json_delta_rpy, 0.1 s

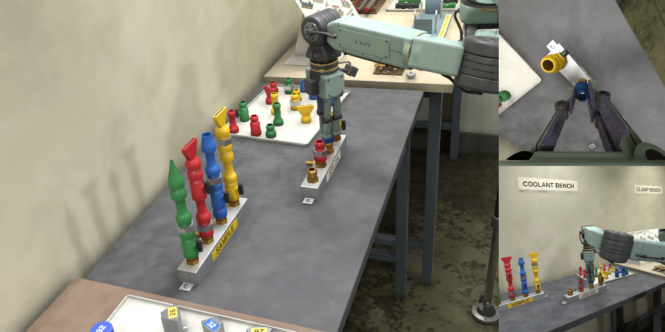R 602 142 81, 0 0 -100, -57 82 0, 20. Base. Camera 540 1376 717, 18 -84 -50, -98 -14 -12

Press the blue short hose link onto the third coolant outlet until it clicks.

{"arm": {"position": {"x": 0.0, "y": 0.1, "z": -5.4}, "grip": 0.00}}
